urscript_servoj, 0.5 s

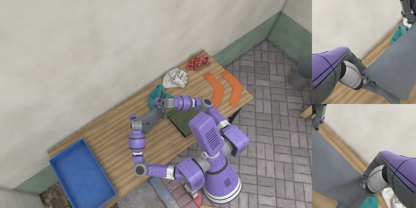R joints 107 9 -61 81 46 -91 46, 606 52 289, 0 0 -100, 97 24 -1, 0, tips 15 45 122, 16 61 125, 3 60 125, -13 55 123. L joints 98 51 -48 93 65 -83 20, 601 259 288, -1 0 -100, -98 22 1, 0, tips 19 -43 122, 21 -60 126, 4 -56 125, -12 -51 122. Torso joints 425. Base. Camera -62 449 1983, 37 -21 -90, -58 -82 -5
servoj([1.8616, 0.1563, -1.0614, 1.4137, 0.8108, -1.5829, 0.7973]) # right
rq_move(254) # right
set_thumb([0.015, 0.045, 0.122]) # right
set_index([0.016, 0.061, 0.125]) # right
set_middle([0.003, 0.060, 0.125]) # right
set_ring([-0.013, 0.055, 0.123]) # right
servoj([1.7038, 0.8815, -0.8343, 1.6171, 1.1328, -1.4565, 0.3449]) # left
rq_move(254) # left
set_thumb([0.019, -0.043, 0.122]) # left
set_index([0.021, -0.060, 0.126]) # left
set_middle([0.004, -0.056, 0.125]) # left
set_ring([-0.012, -0.051, 0.122]) # left
set_torso([0.425])
set_base([0.000, 0.000, 0.0000])

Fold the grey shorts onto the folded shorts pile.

servoj([1.8791, 0.1524, -1.0550, 1.4047, 0.8162, -1.6020, 0.7919]) # right
rq_move(255) # right
set_thumb([0.020, 0.074, 0.104]) # right
set_index([0.020, 0.036, 0.115]) # right
set_middle([0.004, 0.048, 0.120]) # right
set_ring([-0.013, 0.053, 0.122]) # right
servoj([1.7229, 0.8708, -0.8296, 1.6090, 1.1418, -1.4750, 0.3351]) # left
rq_move(255) # left
set_thumb([0.020, -0.075, 0.104]) # left
set_index([0.019, -0.032, 0.114]) # left
set_middle([0.005, -0.045, 0.119]) # left
set_ring([-0.012, -0.050, 0.122]) # left
set_base([0.000, 0.000, 0.0004])
